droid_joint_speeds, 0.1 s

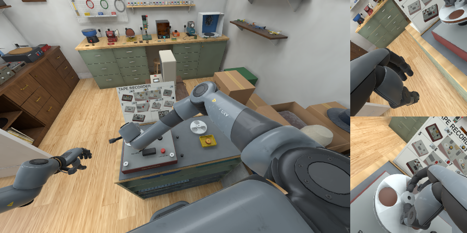R joints 80 21 -109 88 37 -62 114, 566 78 131, 0 0 -100, 100 -4 0, 12, tips 17 26 108, 26 65 109, 6 45 64, -13 42 57. L joints 76 91 -128 113 -12 -16 112, 485 332 150, 0 1 -100, -98 20 0, 35, tips 17 -21 124, 26 -73 125, 6 -72 124, -15 -72 121. Torso joints 830. Base. Head -19 49. Camera 124 -26 752, 62 -22 -75, -33 -94 0

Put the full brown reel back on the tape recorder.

[-0.04, -0.03, -0.02, -0.05, -0.03, 0.02, 0.01, 1.00, 0.000, 0.000, 0.000, 0.000, 0.000, 0.000, 0.000, 0.000, 0.000, 0.000, 0.000, 0.000, 0.00, 0.00, 0.00, 0.00, 0.00, 0.00, 0.00, 0.63, 0.000, 0.000, 0.000, 0.000, 0.000, 0.000, 0.000, 0.000, 0.000, 0.000, 0.000, 0.000, 0.000, 0.000, 0.000, 0.00, 0.00, 0.00]
